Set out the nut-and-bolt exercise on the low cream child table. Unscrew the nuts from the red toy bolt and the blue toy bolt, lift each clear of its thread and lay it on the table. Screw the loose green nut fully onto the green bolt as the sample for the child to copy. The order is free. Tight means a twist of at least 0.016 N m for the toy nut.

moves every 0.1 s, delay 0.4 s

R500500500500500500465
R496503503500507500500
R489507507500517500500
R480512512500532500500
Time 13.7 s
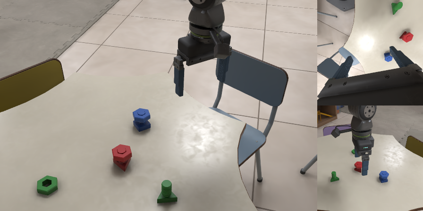C537 R522612418500600500413500451110

R472516517500545500500
R467520521500553500500
R466521522500556500500
R466521521500556500500
R466521520501556501500
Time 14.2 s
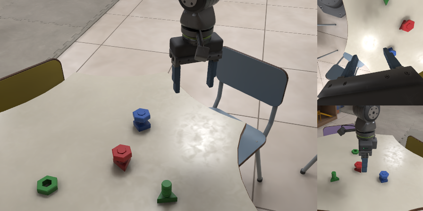C537 R518614421500600500404500472075

R467522520501555501500
R468524520500555501500
R469526520500556500500
R471527518501555500500
R477527515501549500500
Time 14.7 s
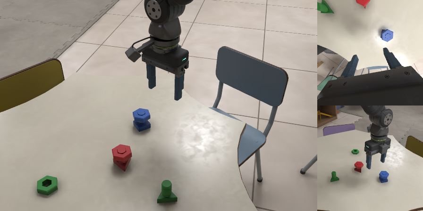C537 R500626432500600500428500570075

R485525510500539501500
R493516505500524501500
R497508502
R499501501501502500500
R500500500
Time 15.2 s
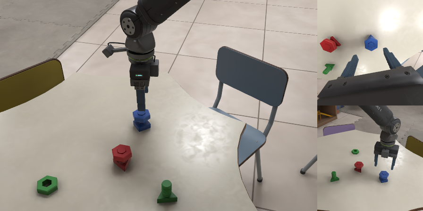C537 R486638440501600500506500600075

hold
hold
R500507500
R501517501
R501526501
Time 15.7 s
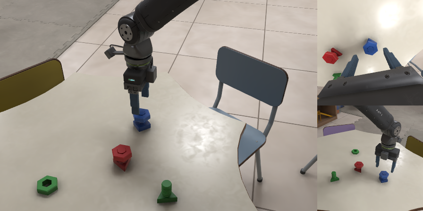C537 R484642442500600500527500596075

R501528501500501500460
R500522500500501501460
R500509500500500501460
hold
hold
R500500500500500500460
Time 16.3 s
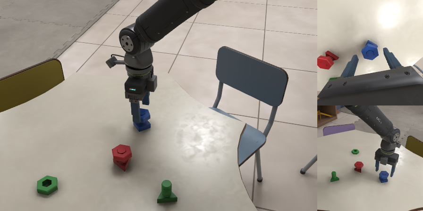C537 R484651442501600500527500596075

R500500500500500500490
R500501500500498500490
R500503500500494500490
R500504500500485500500
R500504500500474500500
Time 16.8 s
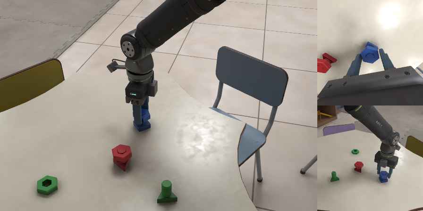C537 R484653442500600500527500596053

R500504500500461500500
R500504500500450500500
R500504500500444500500
R500504500500441500500
R501504499500440500500
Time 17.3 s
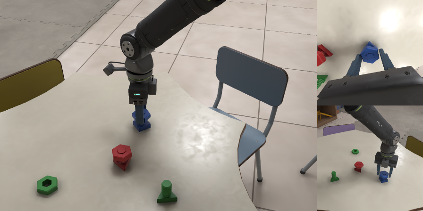C537 R484653442500600500501500600053

R501504499501439500500
R501504499500440500500
R501504499500440500500
R501504499500439500500
R501504499500441500500
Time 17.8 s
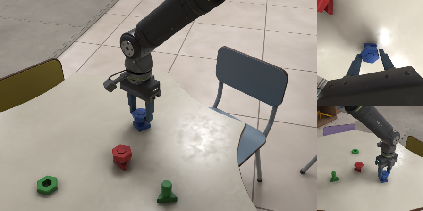C537 R484653442500600500417500556053

R501504499500441500500
R501504499500440500500
R501504499500439500500
R501504500500441500500
R501504500500440500500
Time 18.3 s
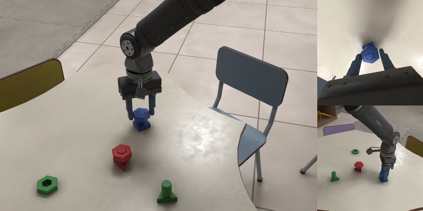C537 R484653442500600500406500466053

R501504500500440500500
R501504499501440500500
R501504499501440500500
R501504500500440500500
R501504500500440500500
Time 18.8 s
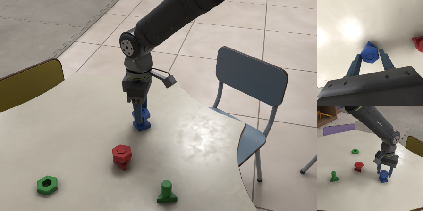C537 R484652442500600499492499400053

R501504500500440500500
R501504500500440500500
R501504500500440500500
R501504500500440500500
R501504500500441500500
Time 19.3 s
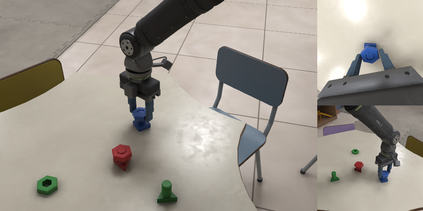C537 R484652442500600500582500443053

R501504500500441500513
R501504500500455500500
R501504500500477500500
hold
hold
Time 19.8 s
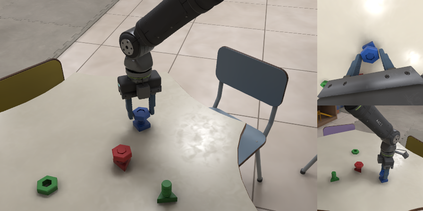C537 R484652442500600500591500542053

R500498500500514500500
R500497500500537500500
R500496500500554500500
R500498500500558500500
R500499500501559500500
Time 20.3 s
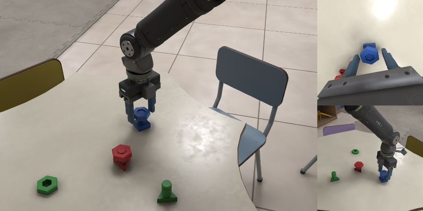C537 R484653442500600500575500567066

R500500500500560500500
R499500500500560500500
R500500500500560500500
R500500499500559500500
R500500500500560500500
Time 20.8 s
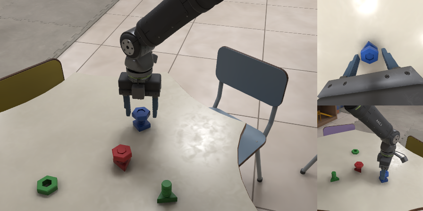C537 R485652442500600500598500480066

R500500500500559500500
R500500500500560500500
R500500500500560500500
R500500500500560500500
R500500500500560500500
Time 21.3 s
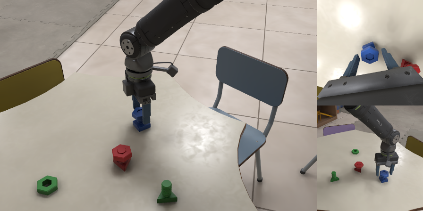C537 R484652442500600500541500409066

R500500500500559500500
R500500500500559500500
R500500500500560501500
R500500500500559501500
R500500500500559500500
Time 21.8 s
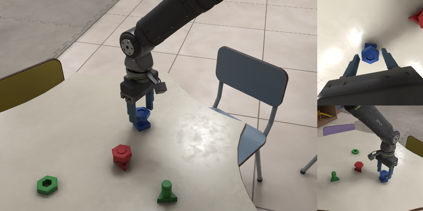C537 R484652442500600500441500419066

R500500500500544500500
R500500500500523500500
hold
hold
R500500500500500500460
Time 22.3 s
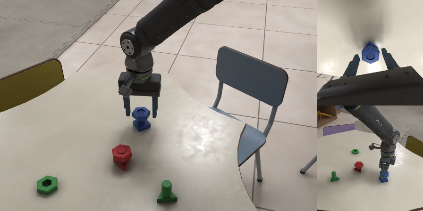C537 R484652442500600500402500519066

R500500500500500500460
R500500500500500500460
hold
R500500500500500500460
R500500500500500500490
R500500500500500500490
R500501500500498500490
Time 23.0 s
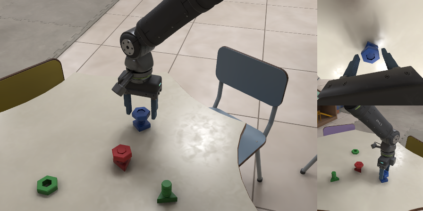C537 R484652442500600500405500530066

R500503500500494500500
R500504500500485500500
R500504500500474500500
R500504500500461500500
R500504500500450500500
R500504500500442500500
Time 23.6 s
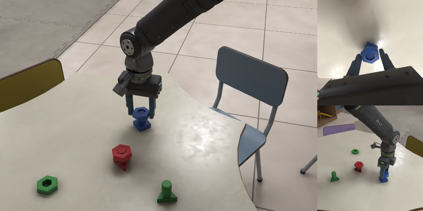C537 R484652442500600500403500525053

R500504500500441500500
R500504500500440500500
R500504500500440500500
R500504500500441500500
R500503500500440500500
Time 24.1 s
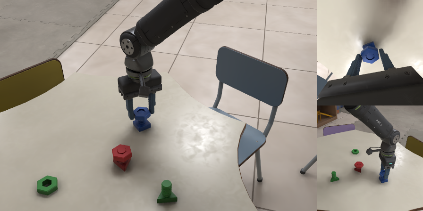C537 R484652442500600500414500448053

R500504500500441500500
R500504500500441500500
R501503500500441500500
R501503500500440500500
R500504500500440500500
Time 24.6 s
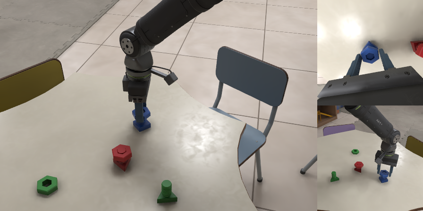C537 R484652442500600500491500400053

R500504500501440500500
R500503500501440500500
R501504500500441500500
R500504500500440500500
R500503500500440500500
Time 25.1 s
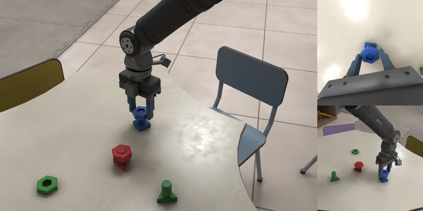C537 R484651442500600499587499451053

R500496500500454500500
R501485500500477500500
R500478500
R500480499
R500488499500500500500
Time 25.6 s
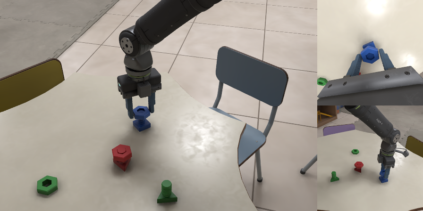C537 R484651442500600500587500549053

hold
hold
hold
R499500500500502500500
R493500497500512500500
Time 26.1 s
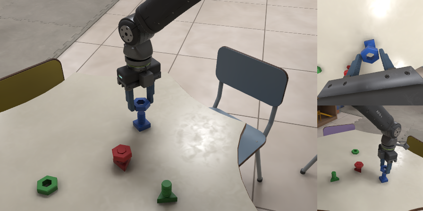C537 R484643442500600500581500558053

R486500492500525500500
R476500486500542500500
R470501484500553500500
R469507483500559500500
R471514484500561501500
R478523487500562501500
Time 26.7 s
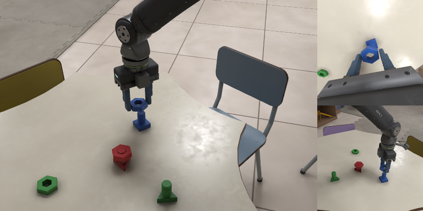C537 R482643440500600500590500543053

R486530492500560500500
R494533496500550500500
R497528499500536500500
R499521500500521501500
R500515500500508500522
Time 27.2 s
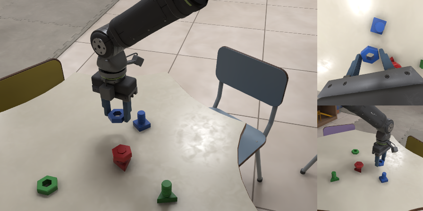C537 R467648433500600500585500447053

R500508500
R500503500500500500500
hold
hold
hold
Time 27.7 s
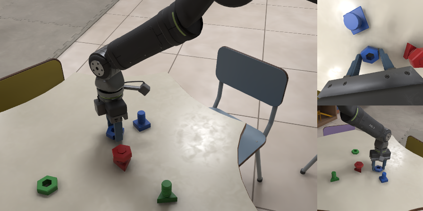C537 R466660432500600500543500410053

R500487500
R500475500500502500500
R500470499500511500500
R501474498500523500500
R501475495500538500500
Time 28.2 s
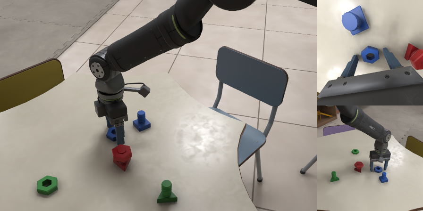C537 R466662432500600500543500410075

R502476492500550500500
R503480487500556500500
R504484483500558500500
R505490479499557500500
R506494478499557500500
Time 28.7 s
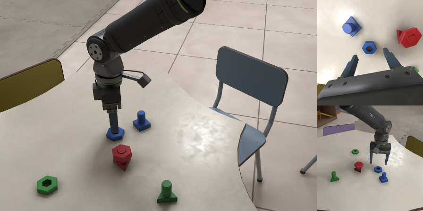C537 R466649431500600500514500401075

R506498476500556500500
R506499475500558500500
R507501476500557500500
R506500476499557500500
R506501475499557500500
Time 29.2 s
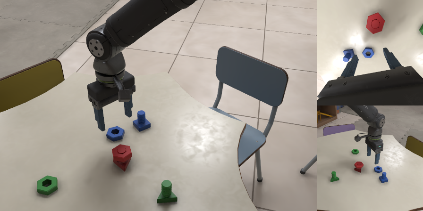C537 R469642421500600500418500442075

R506501477500555500500
R505501481500545500500
R504501486500534500500
R502500493500519500500
hold
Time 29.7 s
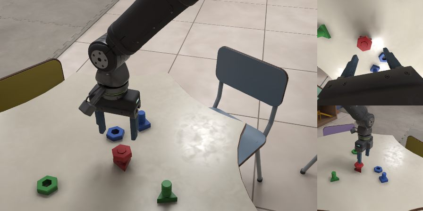C537 R472642408500600500407500538075

hold
R500500500
R500502500
R501511500
R501521501
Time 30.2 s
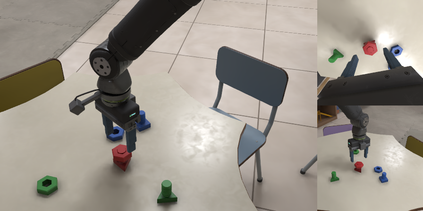C537 R473642403500600500431500572075

R501527501
R501527500500500500460
R500517500500500500460
R500507500500500500460
hold
R500500500500500500460
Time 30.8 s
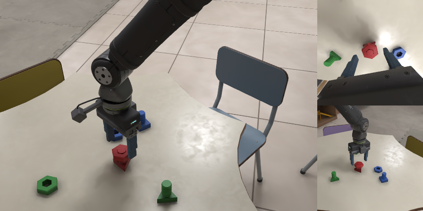C537 R474649403500600500430500572075

R500500500500500500490
R500500500500499500490
R500501500500496500490
R500503500500491500500
R500503500500481500500
R500503500500470500500
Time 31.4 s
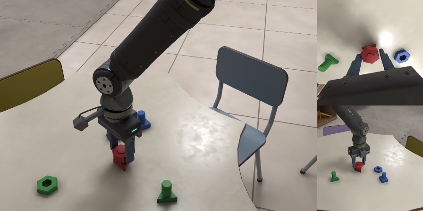C537 R474653403500600500430500572053

R500503500500456500500
R500503500500447500500
R500503500500441500500
R500503500500439500500
R500503500500441500500
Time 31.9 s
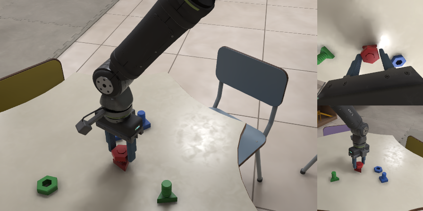C537 R474653403500600500415500552053

R500503500500441500500
R500503500500441500500
R500503500500440500500
R500503500500441500500
R501503500500441500500
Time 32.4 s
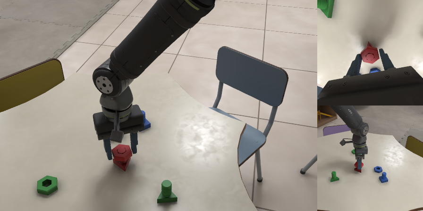C537 R474653403500600500410500457053

R501503500500441500500
R501503500500440500500
R501503500500440500500
R501503500501440500500
R501503500501441500500
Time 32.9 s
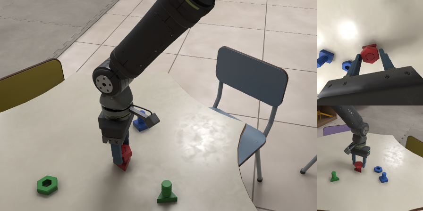C537 R473653403500600500481500402053

R500503500500440500500
R500503500500439500500
R500503500501439500500
R500503500501440500500
R500503500500440500500
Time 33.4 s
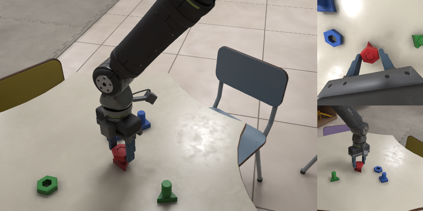C537 R474653403500600500575500434053

R501503500500440500500
R501503500500444500513
R501503500500464500500
R500503500500485500500
hold
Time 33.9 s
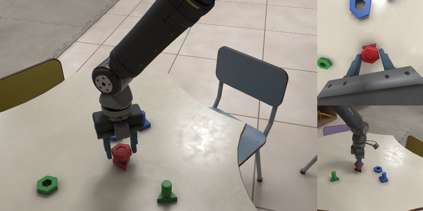C537 R473652403500600500595500532053

hold
R500500500
R500500500500504500500
R500498500500524500500
R500496500500547500500
